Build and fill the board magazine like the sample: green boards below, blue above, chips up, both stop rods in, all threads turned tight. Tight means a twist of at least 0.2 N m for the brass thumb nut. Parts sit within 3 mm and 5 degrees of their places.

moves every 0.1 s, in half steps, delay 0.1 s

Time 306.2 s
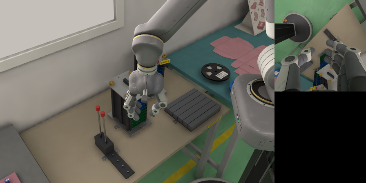C542 R510668414500600500401500514029t500472676i530526678m500525678r470526678e580527416

R489506507
R476514518500496500500
R455528534500472500500
R432540548499444502500
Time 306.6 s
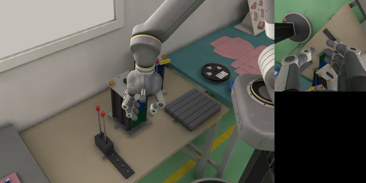C542 R508669416500600500401500512029t500472676i530526678m500525678r470526678e577529417

R417548558500426504500
R412554564500418504500
R412554564498416503500
R412554564498418503500
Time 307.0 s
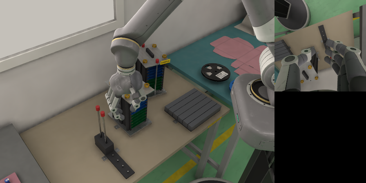C542 R491679428499600499408498461029t500472676i530526678m500525678r470526678e560538427

R418552561500426504500
R429546554500440504500
R448534537500466504500
R468520523
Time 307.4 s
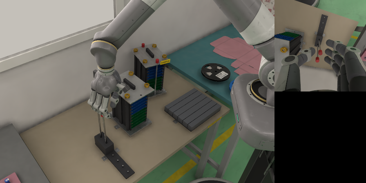C542 R473691441499600497442496418029t500472676i530526678m500525678r470526678e546554441

R485508510
R496500502500500500500
hold
hold
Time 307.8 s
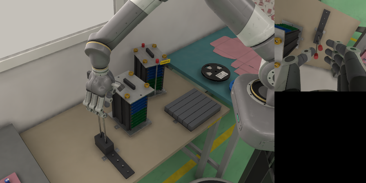C542 R469694444498600496447496416029t500472676i530526678m500525678r470526678e543558444

R500510500
R498522499
R496530500
R494532499
